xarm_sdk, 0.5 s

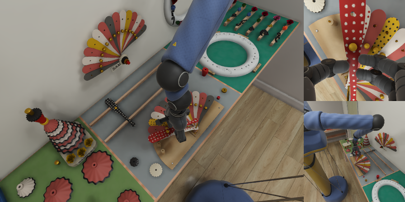R 533 -66 872, 1 0 -100, 88 -47 1, 13, tips 0 -21 159, 15 16 160, -15 14 160. Base. Camera 377 166 1590, 40 -32 -86, -72 -69 -8
arm.set_servo_cartesian([532.9, -66.2, 872.2, 179.4, -0.3, 62.2])
arm.set_gripper_position(74)
arm.move_thumb(0.0, -20.7, 158.7)
arm.move_index(15.2, 16.2, 160.1)
arm.move_middle(-15.2, 14.0, 159.9)
base.move(0.0, 0.0, 0.0)

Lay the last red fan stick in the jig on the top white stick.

arm.set_servo_cartesian([520.0, -62.7, 871.2, 179.5, 0.0, 62.2])
arm.set_gripper_position(0)
arm.move_thumb(0.0, -18.5, 157.7)
arm.move_index(15.2, 13.4, 158.9)
arm.move_middle(-15.2, 12.8, 159.0)
